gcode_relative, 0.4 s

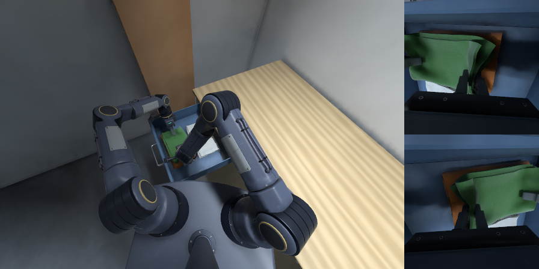R 365 153 719, 33 20 -92, 79 47 39, 13. L 510 240 720, -34 -20 -92, 79 47 -39, 13. Base. Head 6 60. Camera 40 9 1555, 49 5 -87, 10 -100 0

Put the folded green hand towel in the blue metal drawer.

T1 G91 G1 X-0.9 Y-3.0 Z-14.0 A0.0 B0.0 C0.0 S7.8
T2 G91 G1 X2.7 Y-1.4 Z-14.4 A0.0 B0.0 C0.0 S8.4
